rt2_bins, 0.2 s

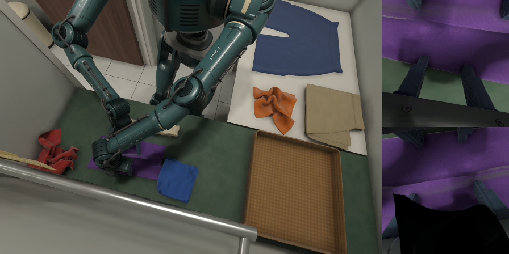R 535 11 801, 46 23 -85, 44 -90 0, 76. L 612 39 803, 16 6 -99, -33 94 0, 48. Base. Camera 571 290 1530, -33 -13 -93, -48 88 5

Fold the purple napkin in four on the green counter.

0 128 128 125 128 128 128 79 128 128 128 128 128 128 145 128 128 128
